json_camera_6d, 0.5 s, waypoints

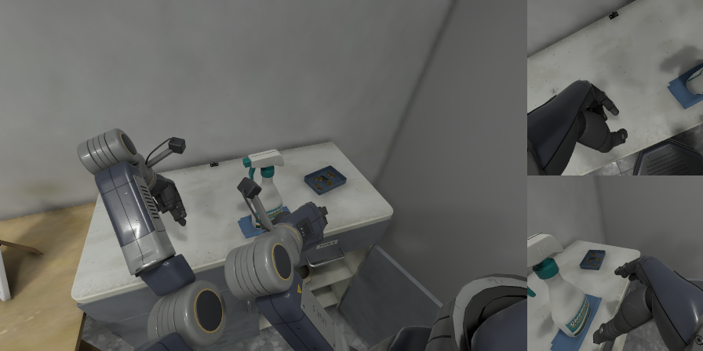R 57 90 531, -18 12 98, 92 -33 21, 96, tips 15 -12 123, 21 102 126, 4 106 126, -13 107 122, -28 103 103. L -200 101 587, 38 85 36, 26 27 -93, 14, tips 15 -26 124, 15 -68 126, 6 -44 74, -10 -40 66, -22 -39 60. Camera 571, 0 -74 -67
{"right": {"position": [0.057, 0.090, 0.531], "rotation": [-0.347, -0.937, 0.051, 0.921, -0.330, 0.209], "gripper": 0.096, "thumb": [0.015, -0.012, 0.123], "index": [0.021, 0.102, 0.126], "middle": [0.004, 0.106, 0.126], "ring": [-0.013, 0.107, 0.122], "little": [-0.028, 0.103, 0.103]}, "left": {"position": [-0.200, 0.101, 0.587], "rotation": [0.888, -0.444, 0.124, 0.265, 0.272, -0.925], "gripper": 0.014, "thumb": [0.015, -0.026, 0.124], "index": [0.015, -0.068, 0.126], "middle": [0.006, -0.044, 0.074], "ring": [-0.010, -0.040, 0.066], "little": [-0.022, -0.039, 0.060]}}

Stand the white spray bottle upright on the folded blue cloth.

{"done": true}
